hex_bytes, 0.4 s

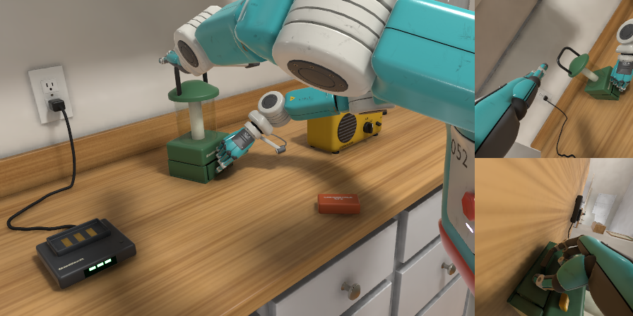R -52 366 832, -58 74 34, -51 0 -86, 26, tips 10 6 82, 10 55 83, 4 29 49, -7 26 44, -14 26 39. L -79 147 637, -17 88 45, 31 48 -82, 19, tips 37 -69 49, 18 -94 64, 2 -101 67, -11 -95 64, -26 -80 58. Camera 390, -3 39 92, 100 7 0

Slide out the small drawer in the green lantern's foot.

800800800800800800F878068697E48097807E08008007EE8008007F38008008008018037FD800800800B24800800800800800800800800800800800800800800800
